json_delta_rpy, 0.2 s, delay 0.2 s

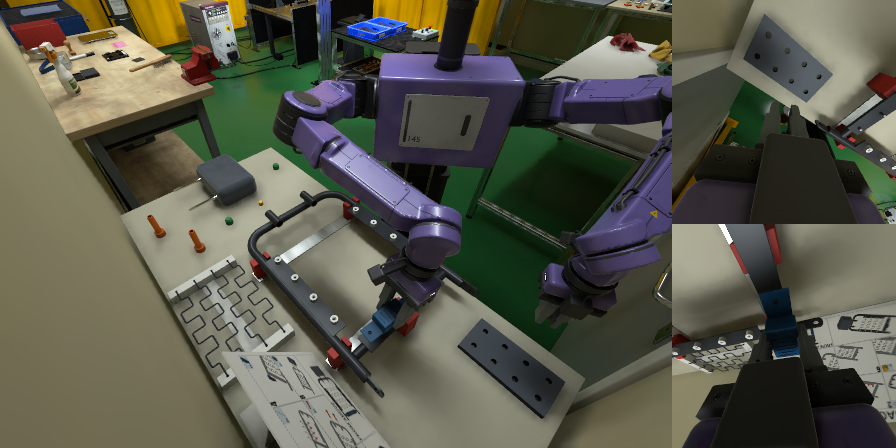R 587 -95 172, 21 -22 -95, 71 71 -1, 37. L 560 200 181, 0 0 -100, -26 -97 0, 15. Base. Camera 901 -149 750, -68 -12 -73, -15 99 -2

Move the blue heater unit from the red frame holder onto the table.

{"right": {"position": {"x": 1.4, "y": 5.6, "z": -42.1}, "rotation": {"roll": 0.0, "pitch": 0.0, "yaw": 1.8}, "grip": 0.29}, "left": {"grip": 0.00}}
